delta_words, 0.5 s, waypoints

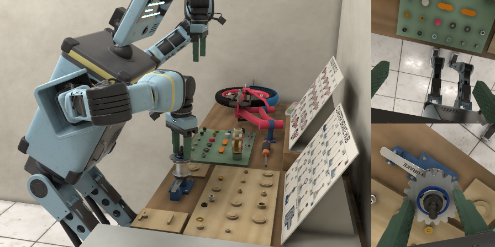R -16 505 1237, 0 100 0, -54 0 84, 52. L 51 273 1642, 0 100 0, -25 0 -97, 110. Base. Camera 627, 0 32 95, 100 1 0

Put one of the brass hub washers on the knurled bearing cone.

R right 37 up 10 away 9 tipaway 0 close 6 L right 0 B500500500
